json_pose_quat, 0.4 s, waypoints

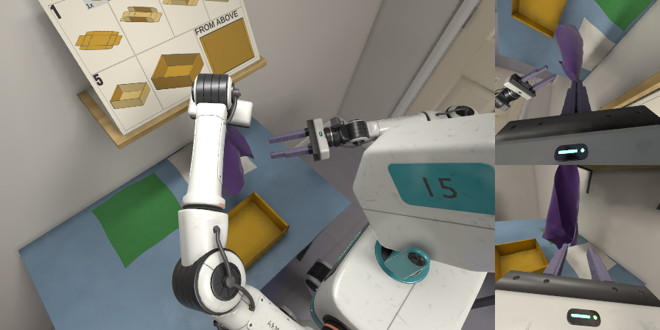R 498 -151 197, 67 69 -27, 72 -69 1, 48. L 556 -8 377, 29 -37 -88, 83 56 4, 2. Base. Camera 183 332 969, 36 -41 -84, -73 -69 2
{"right": {"position": [0.498, -0.151, 0.197], "rotation": [0.235, -0.731, -0.315, -0.558], "gripper": 0.048}, "left": {"position": [0.556, -0.008, 0.377], "rotation": [0.221, 0.459, 0.855, -0.097], "gripper": 0.002}, "base": [0.000, 0.000, 0.000]}

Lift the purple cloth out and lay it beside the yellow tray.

{"right": {"position": [0.509, -0.121, 0.197], "rotation": [0.214, -0.740, -0.279, -0.573]}, "left": {"position": [0.574, 0.017, 0.380], "rotation": [0.227, 0.409, 0.880, -0.082], "gripper": 0.000}}
